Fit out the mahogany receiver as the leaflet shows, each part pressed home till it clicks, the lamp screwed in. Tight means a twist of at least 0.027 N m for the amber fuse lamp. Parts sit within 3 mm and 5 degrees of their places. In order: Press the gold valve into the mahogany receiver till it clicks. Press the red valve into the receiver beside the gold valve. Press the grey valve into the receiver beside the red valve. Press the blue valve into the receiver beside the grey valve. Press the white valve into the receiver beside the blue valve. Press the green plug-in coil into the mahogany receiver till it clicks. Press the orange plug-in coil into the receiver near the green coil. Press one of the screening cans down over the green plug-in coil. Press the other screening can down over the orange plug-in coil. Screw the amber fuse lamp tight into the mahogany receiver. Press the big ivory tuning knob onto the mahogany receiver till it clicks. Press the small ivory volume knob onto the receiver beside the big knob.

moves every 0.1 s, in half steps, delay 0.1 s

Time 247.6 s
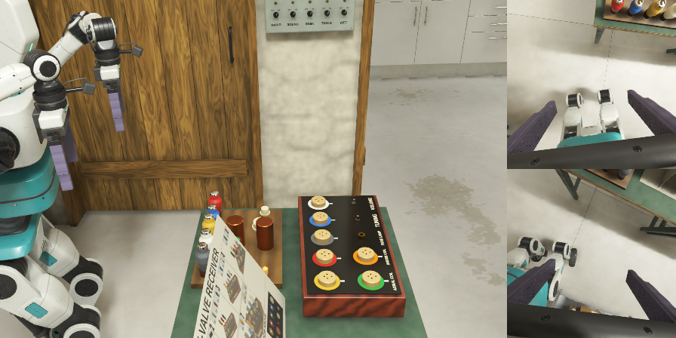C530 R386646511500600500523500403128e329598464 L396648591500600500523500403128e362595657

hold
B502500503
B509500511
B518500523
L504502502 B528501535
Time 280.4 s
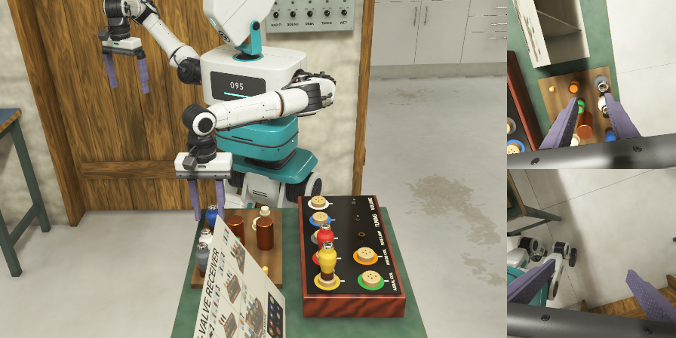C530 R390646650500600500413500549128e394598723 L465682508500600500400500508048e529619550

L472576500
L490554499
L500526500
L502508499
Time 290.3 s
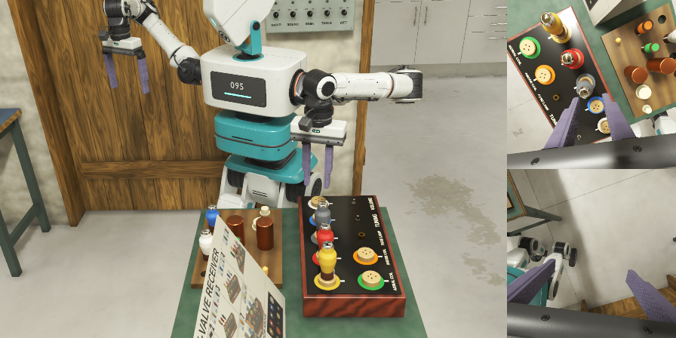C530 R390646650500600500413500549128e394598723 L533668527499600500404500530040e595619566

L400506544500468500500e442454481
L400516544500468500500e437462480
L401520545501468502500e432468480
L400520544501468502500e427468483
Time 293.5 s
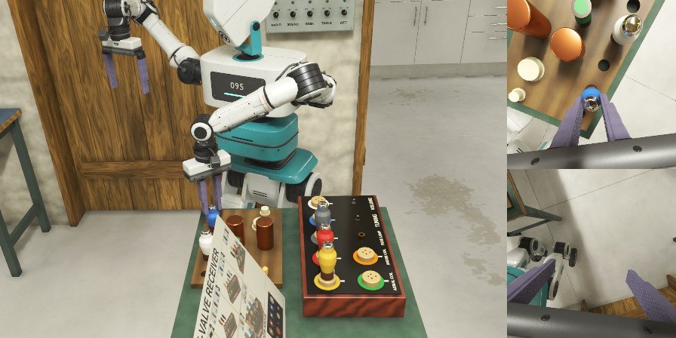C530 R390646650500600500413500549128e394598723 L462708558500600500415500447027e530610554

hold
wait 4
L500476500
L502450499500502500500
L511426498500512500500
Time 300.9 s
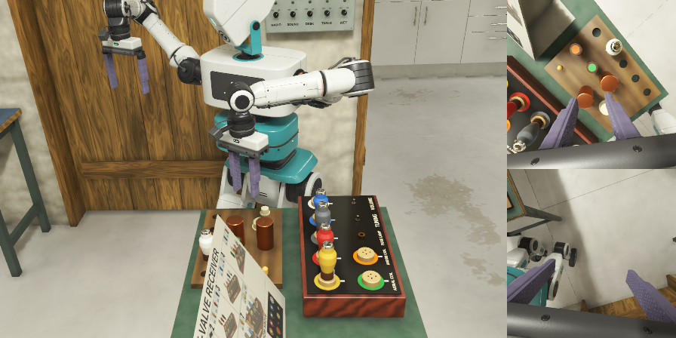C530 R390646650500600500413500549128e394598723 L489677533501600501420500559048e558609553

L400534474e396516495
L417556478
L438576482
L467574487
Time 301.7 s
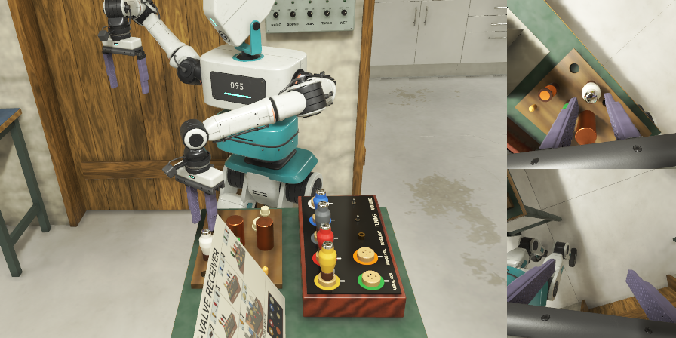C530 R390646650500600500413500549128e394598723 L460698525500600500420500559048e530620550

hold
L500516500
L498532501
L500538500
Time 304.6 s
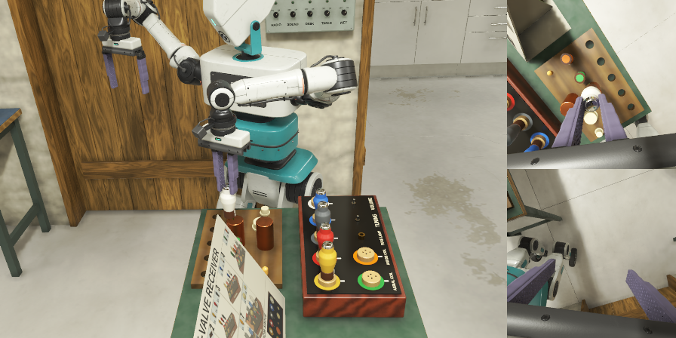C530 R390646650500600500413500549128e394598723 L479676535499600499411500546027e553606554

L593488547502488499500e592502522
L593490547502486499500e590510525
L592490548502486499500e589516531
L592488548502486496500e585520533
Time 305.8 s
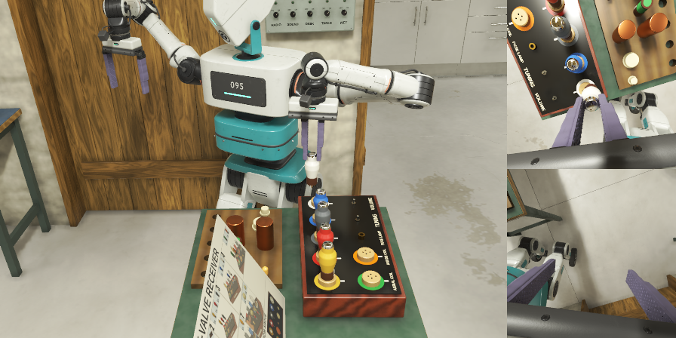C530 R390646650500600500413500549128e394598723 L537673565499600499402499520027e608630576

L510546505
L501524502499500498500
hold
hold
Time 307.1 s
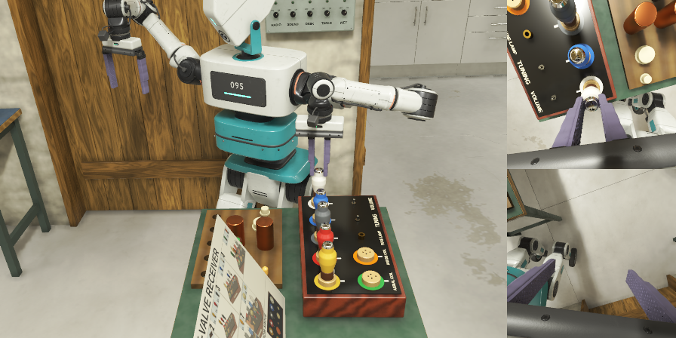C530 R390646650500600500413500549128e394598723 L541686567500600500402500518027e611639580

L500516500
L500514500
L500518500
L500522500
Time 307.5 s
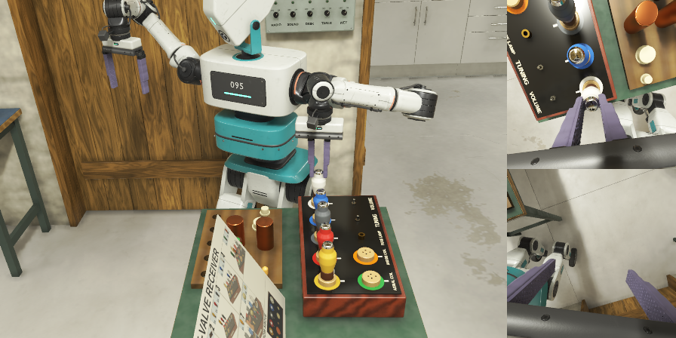C530 R390646651500600500413500549128e394598723 L541687567500600500402500518027e612640580

L500522500
L500522500
L500528500
L500532500
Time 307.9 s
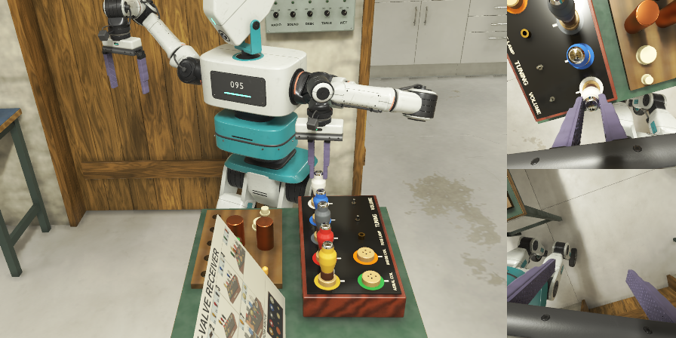C530 R390646651500600500413500549128e394598723 L541688567500600500402500518027e612640580

L501502497
hold
hold
hold
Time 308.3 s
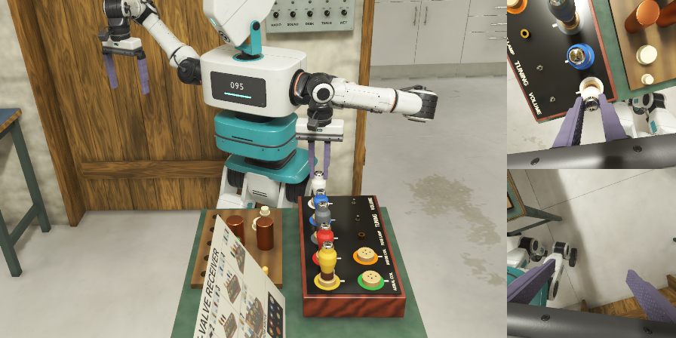C530 R390647650500600500413500549128e394598723 L541688566500600500402500519027e612640580

hold
hold
L500500500
hold
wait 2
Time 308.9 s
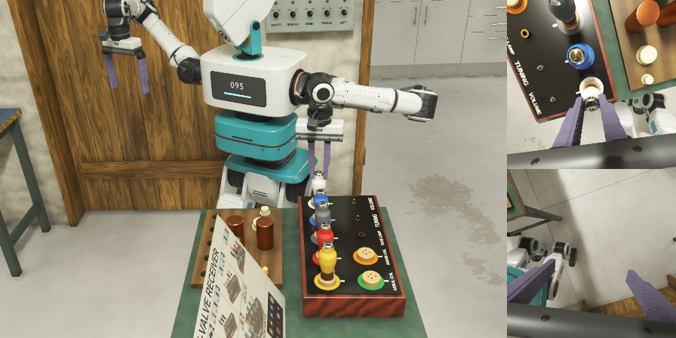C530 R390646650500600500413500549128e394598723 L541688566500600500402500518027e612640580

hold
L500500500500500500513
hold
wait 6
L500480500
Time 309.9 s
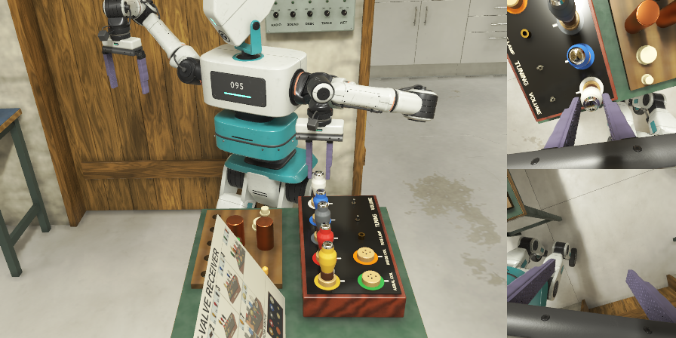C530 R390646650500600500413500549128e394598723 L541688566500600500402500518040e612640580

L497458499
L483438491
L468430477500502500510
L444458461
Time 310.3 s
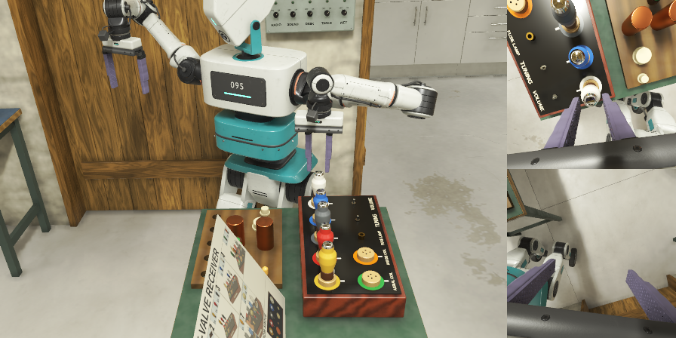C530 R390646650500600500413500549128e394598723 L539680566500600500402500518040e610635578

L424494448500502500500
L417516443501504502500e434438456
L416522441499504503500
L416524441498504501500
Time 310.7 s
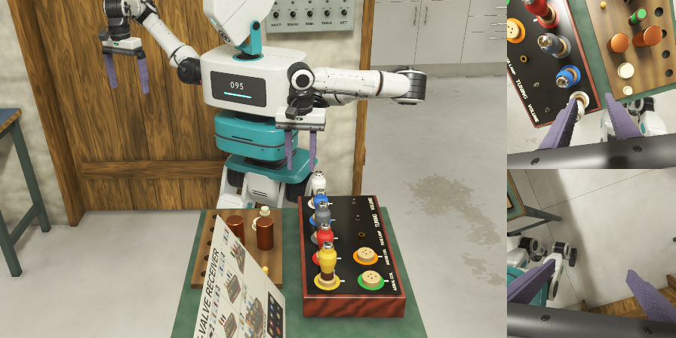C530 R390646650500600500413500549128e394598723 L525675555501600501402500521050e597620568

L415526439498504501500
L415526439498504501500e416474462
L416524441499504503500
L416526441499504503500
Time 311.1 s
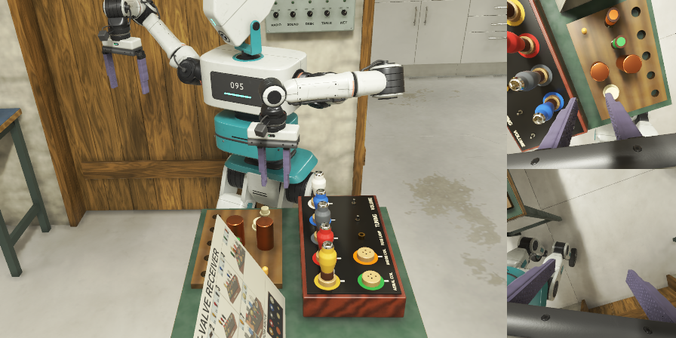C530 R390646650500600500413500549128e394598723 L506680543501600501403501523050e579613558

L417530440498504501500
L422544444497504502500
L432560452e427520479
L451578462498502501500e442528481
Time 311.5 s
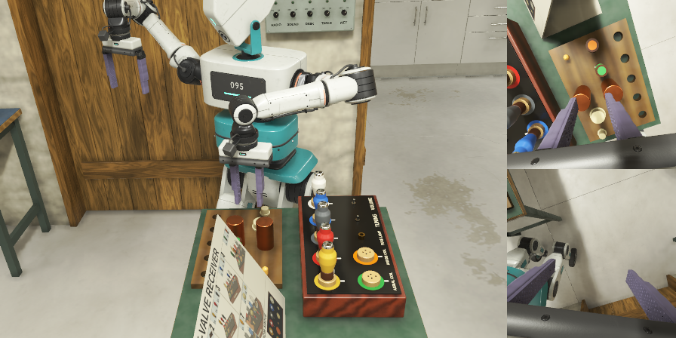C530 R390646650500600500413500549128e394598723 L489687530500600501404500526050e560614551

L467586473498502501500e459536483
L484576484e478532487
L496554493
L499528498
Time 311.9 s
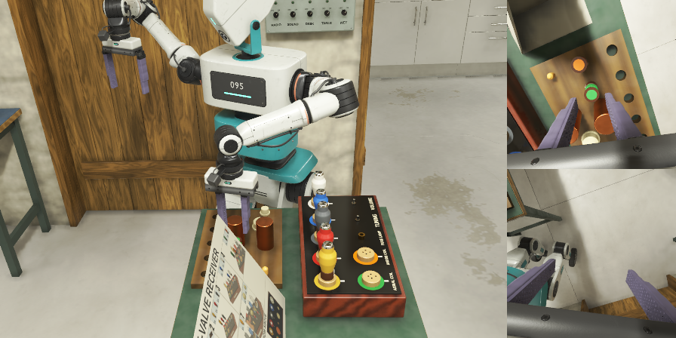C530 R390646650500600500413500549128e394598723 L481703524500600501404500528050e550620548

hold
hold
hold
L502516499
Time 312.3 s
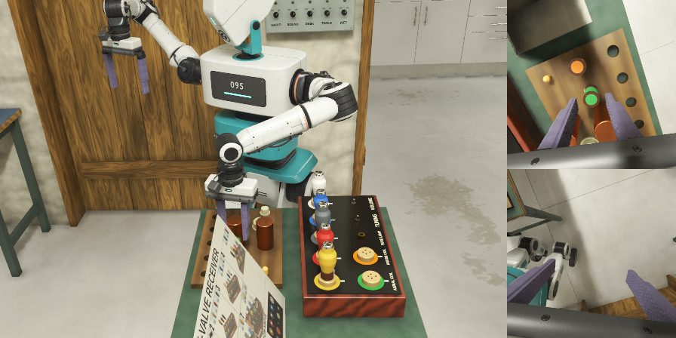C530 R390646650500600500413500549128e394598723 L480707524500600500404500527050e550622547

L500534500
L501542502
L501536502
L500520500
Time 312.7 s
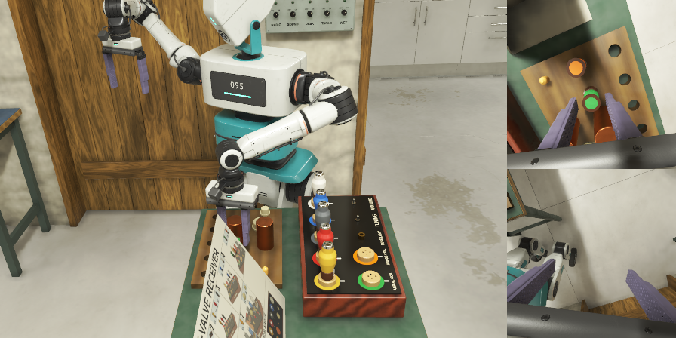C530 R390646650500600500413500549128e394598723 L480713524500600500404500527050e549624547

L500506500
hold
L500500500500502500460
L502500499500502500460
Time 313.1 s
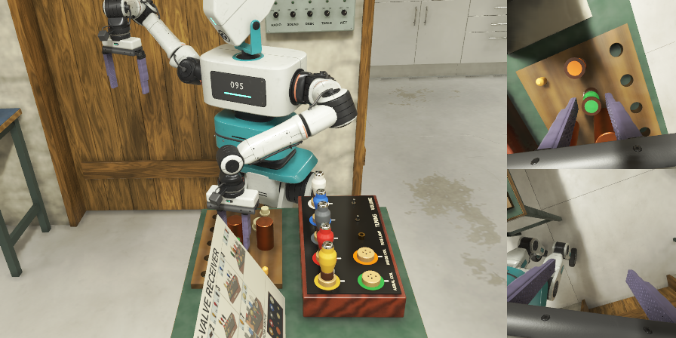C530 R390646650500600500413500549128e394598723 L480715524500600500404500527050e549626546

L500500500500500500460
L500500500
L500500500500500500465
hold
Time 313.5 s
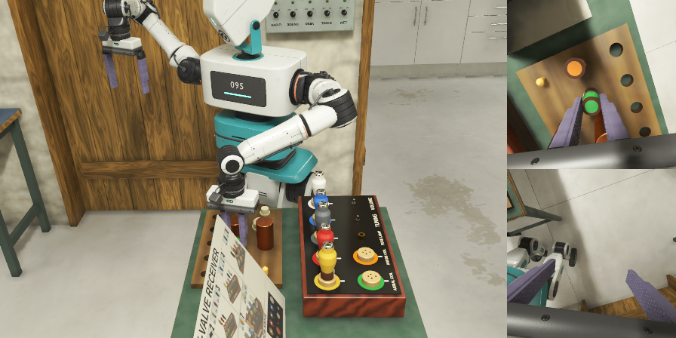C530 R390646650500600500413500549128e394598723 L481715524500600500404500528030e549626546

hold
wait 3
L500478500
L500454500
L500424500500496500500
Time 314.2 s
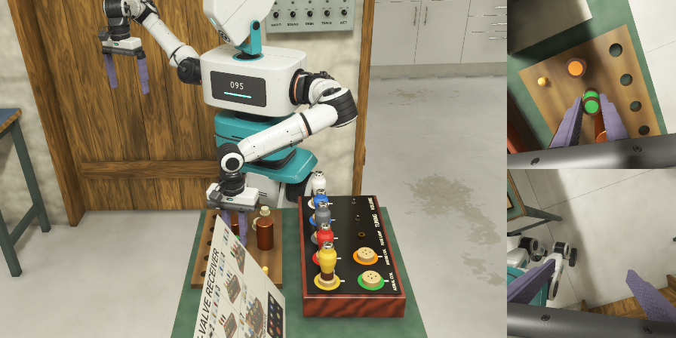C530 R390646650500600500413500549128e394598723 L481712524500600500404500528030e549625546

L500404500500492500500e507454515
L503394498500488500500
L513396495502486499500
L530402484502482499500
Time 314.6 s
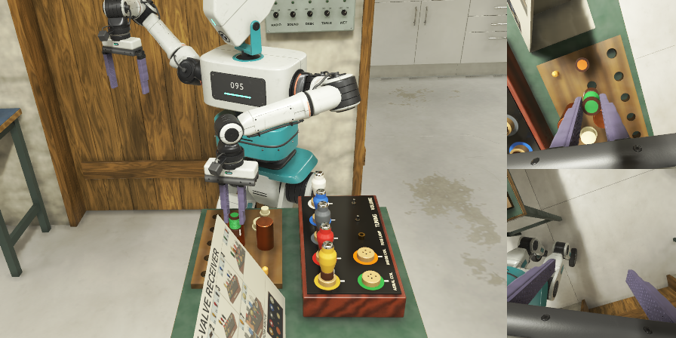C530 R390646650500600500413500549128e394598723 L481692524499600500402499521030e552616549

L550414475500482500500
L570434465500482500500
L582454458499482498500e550488514
L591470453501482497500e550494514
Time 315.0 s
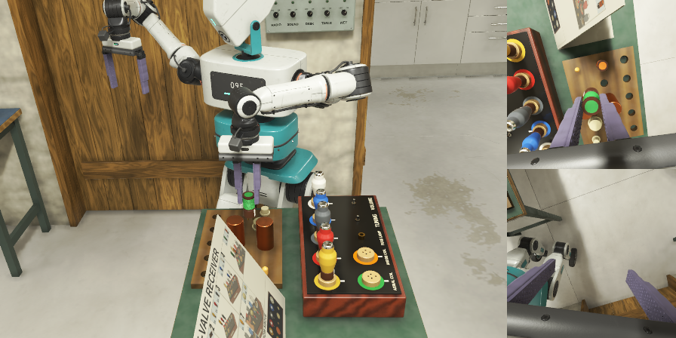C530 R390646650500600500413500549128e394598723 L494675518499600500400499508030e559611552

L592480452502484499500e549504512
L594484451500484500500e548508511
L594484451499482498500
L594482451499482498500
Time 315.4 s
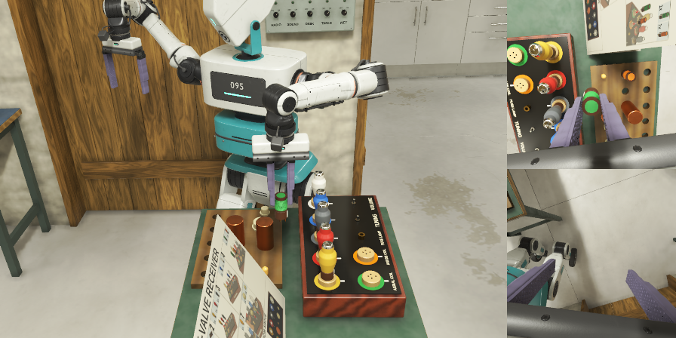C530 R390646650500600500413500549128e394598723 L514670507499600500400499495030e570611555

L594484451499482498500
L594484451499482498500
L594484451499482498500
L595484452499484498500e507500503
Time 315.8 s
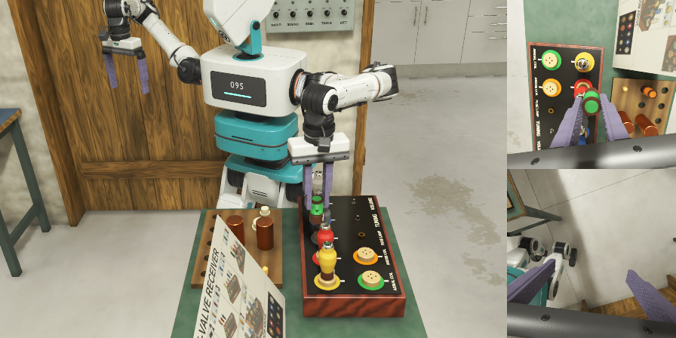C530 R390646650500600500413500549128e394598723 L535666497499600500402499481030e577614557

L595486452499484498500e500500500
L589500451499482498500e492506495
L586522453499482498500e492514491
L569554463499482498500e504528491
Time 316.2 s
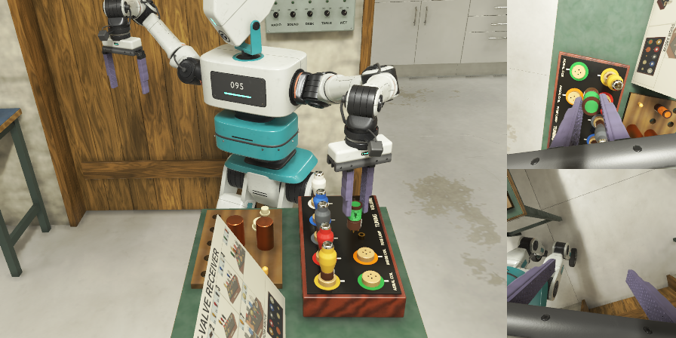C530 R390646650500600500413500549128e394598723 L555665487499600501405500468030e577615556

L547582474499484498500e513532495
L524598486499490498500e522538498
L508598493498496501500e525538499
L501578497498498501500
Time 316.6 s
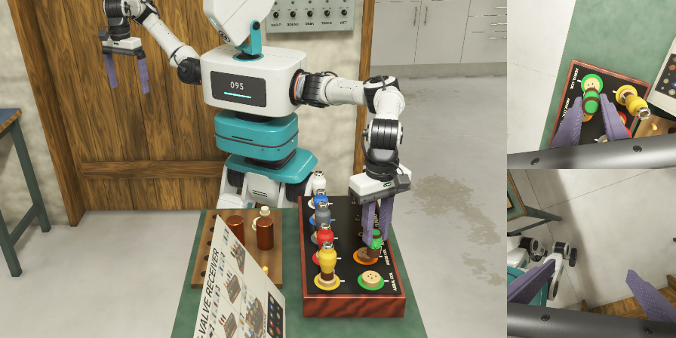C530 R390646650500600500413500549128e394598723 L564683482500600500409500460030e579621555

L498554501
L498526501
hold
L500500500
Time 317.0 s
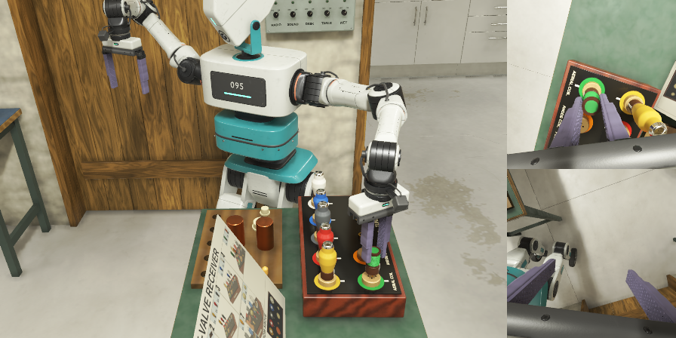C530 R390646650500600500413500549128e394598723 L564693482500600500409500459030e582626555

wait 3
L497502499
L497506499
L500508500
L500508500
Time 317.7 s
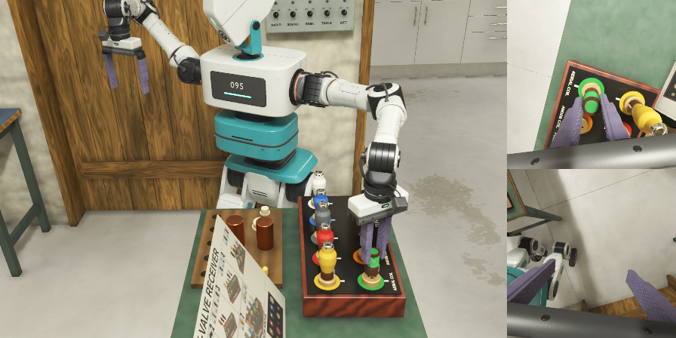C530 R390646650500600500413500549128e394598723 L564694482500600500409500459030e582626555

L500510500
L500510500
L500510500
L500510500
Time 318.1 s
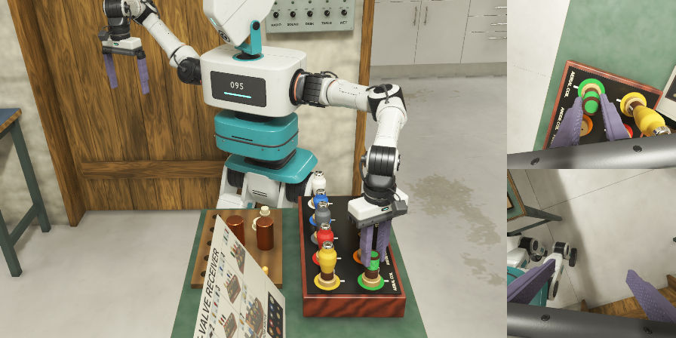C530 R390646650500600500413500549128e394598723 L564696482500600500409500459030e582627555

L500510500
L500510500
L500516500
L500520500
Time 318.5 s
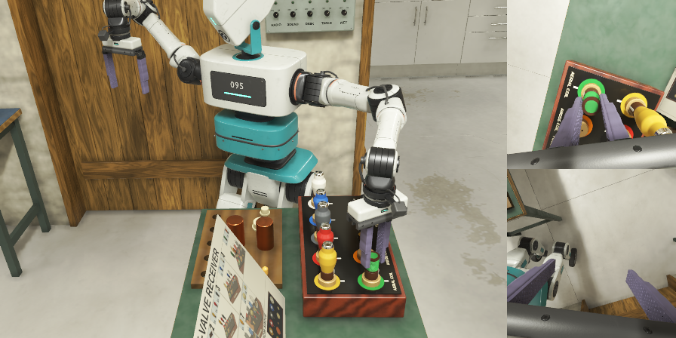C530 R390646651500600500413500549128e394598723 L564697482500600499409500459030e582628555

L500524500
L502528499
L502532499
hold
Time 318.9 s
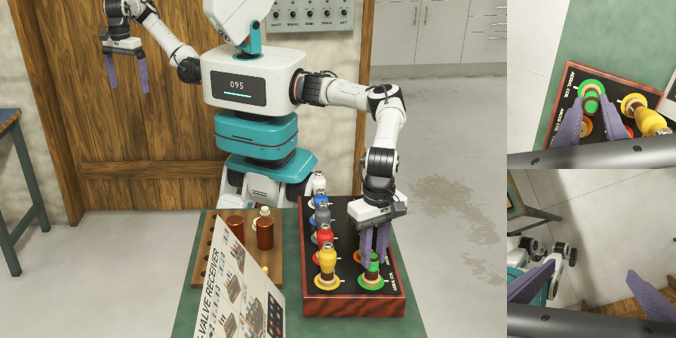C530 R390647651500600500413500549128e394598723 L564697482500600499409500459030e582628555

hold
L500516500
L500502500503500501513
L500500500
L500498500
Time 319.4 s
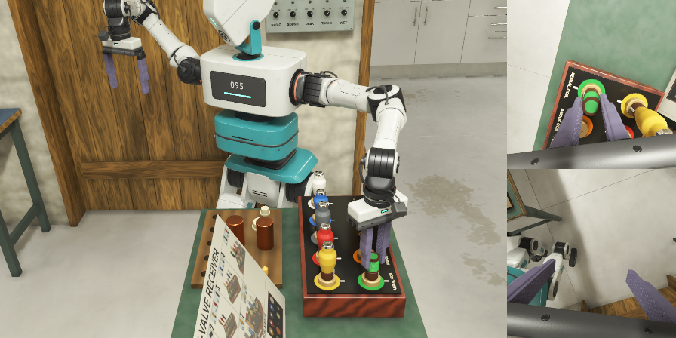C530 R390647651500600500413500549128e394598723 L564697482500600499409500459030e582628555

hold
hold
hold
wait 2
L500478500
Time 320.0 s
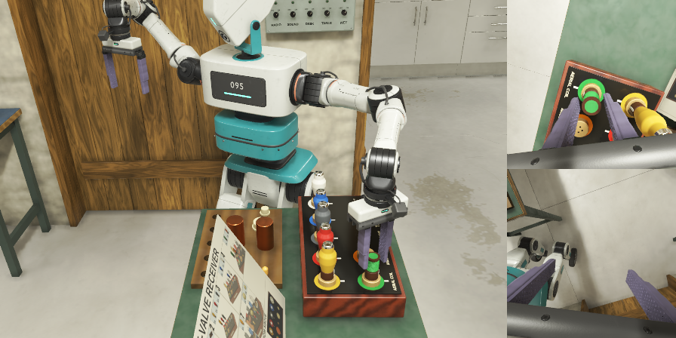C530 R390646650500600500413500549128e394598723 L564697482500600500409500459043e582628555

L500450500
L498420501500502500500
L500400500500506500500
L500390500500512500500
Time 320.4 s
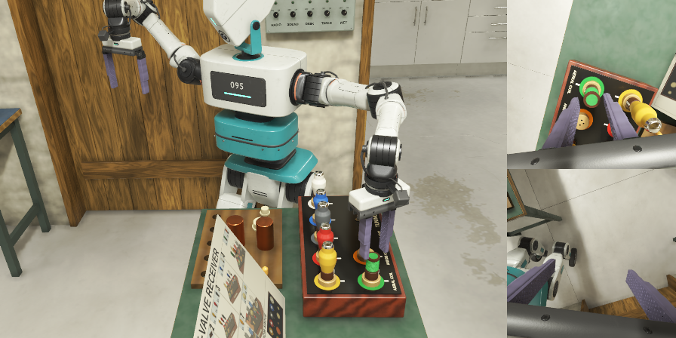C530 R390646650500600500413500549128e394598723 L564687482500600500409500459043e581625555

L499390503500518500500
L495390503500520500500
L486394504501520497507
L462406511501520497500
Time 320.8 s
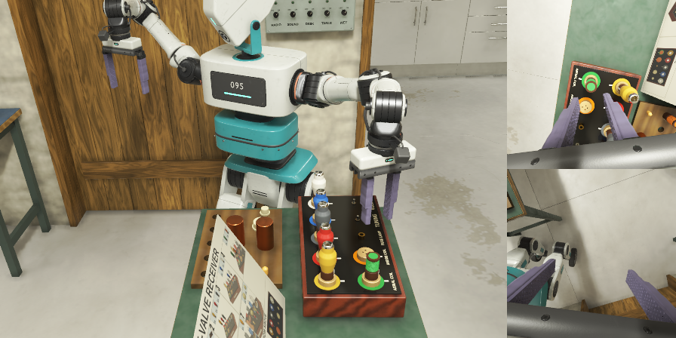C530 R390646650500600500413500549128e394598723 L564666482499600500405499469043e573616554

L435424520500520500500
L414454528500520500500e483468510
L402482531500520500500e500476512
L397500534502520499500
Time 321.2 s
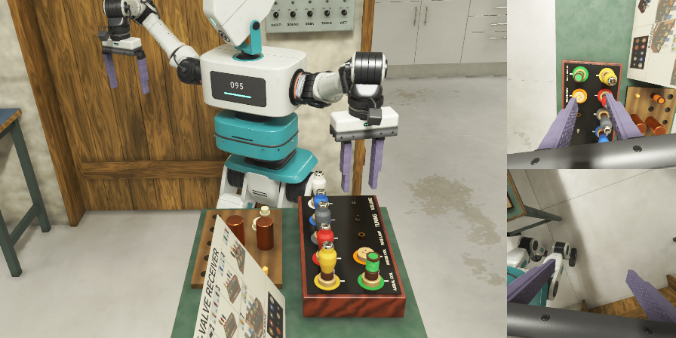C530 R390646650500600500413500549128e394598723 L551646486500600500401499486050e562608554

L394508533500520500500
L392510534501520502500
L395510535501518502500
L394512533
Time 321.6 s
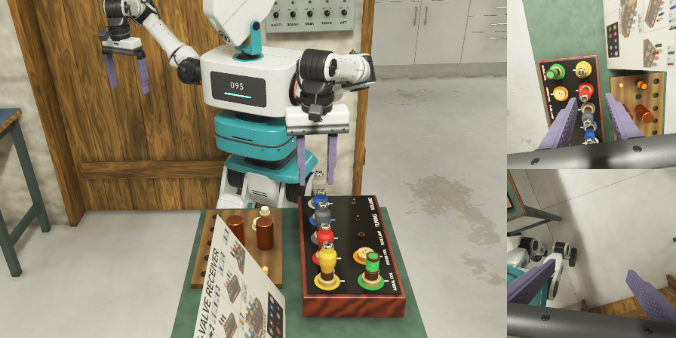C530 R390646650500600500413500549128e394598723 L531647492500600500400500499050e561606555

L392510534501504502500
L394510533e446490500
L394512533
L398524533
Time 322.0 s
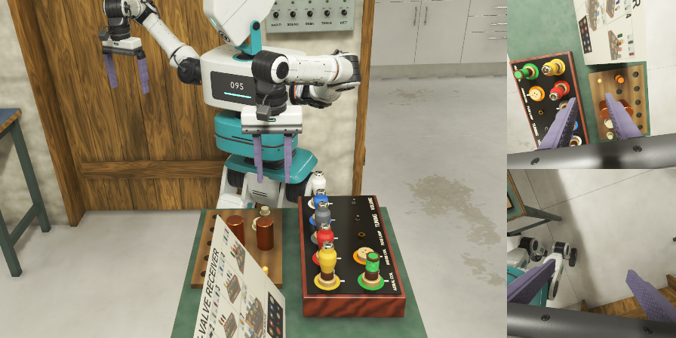C530 R390646650500600500413500549128e394598723 L507649500500600500400500506050e551604555

L404540530
L423566523
L445586517
L470602509
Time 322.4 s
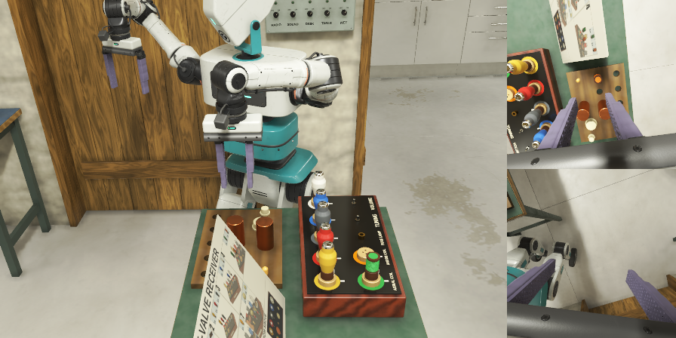C530 R390646650500600500413500549128e394598723 L484658507500600500400500506050e540606554

L488608503e516534484
L498612501e517534485
L500610500
L500610500
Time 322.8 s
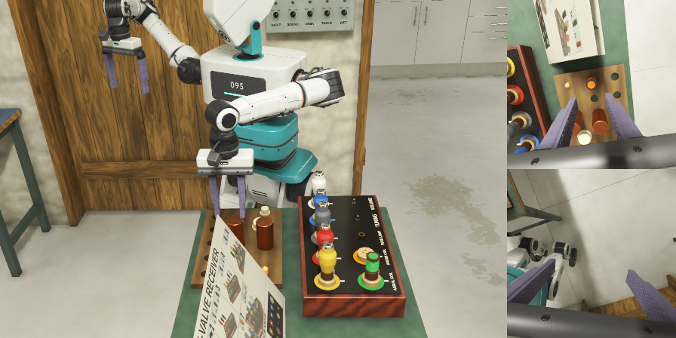C530 R390646650500600500413500549128e394598723 L480681508500600500400500506050e542614550

L500604500
L502584499
L500556500
L500528500
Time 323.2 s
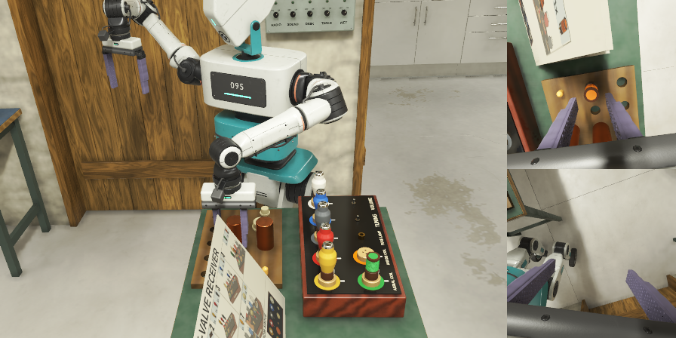C530 R390646650500600500413500549128e394598723 L480703508500600501400500506050e543624547

hold
hold
hold
hold
L500516500
